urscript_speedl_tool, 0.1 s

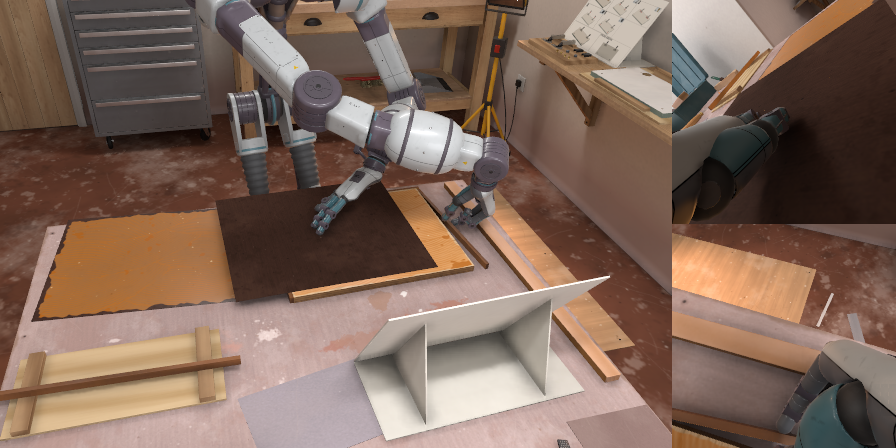R 336 886 1295, -62 76 20, 78 60 18, 5, tips 21 39 153, 24 76 155, 9 54 90. L 53 939 1333, -2 98 -20, 68 16 72, 38, tips 72 -128 91, 37 -180 116, 6 -192 121. Base. Camera 1678, 1 57 82, 100 -2 0

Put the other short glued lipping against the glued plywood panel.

speedl(in_tool([-0.013, -0.029, 0.017, 0.00, 0.00, 0.00]), a=5) # right
rq_move(243) # right
set_thumb([0.000, 0.000, 0.000]) # right
set_index([0.000, 0.000, 0.000]) # right
set_middle([0.000, 0.003, 0.013]) # right
speedl(in_tool([0.000, 0.000, 0.000, 0.00, 0.00, 0.00]), a=5) # left
rq_move(183) # left
set_thumb([0.000, 0.000, 0.000]) # left
set_index([0.000, 0.000, 0.000]) # left
set_middle([0.000, 0.000, 0.000]) # left
set_base([0.000, 0.000, 0.00])
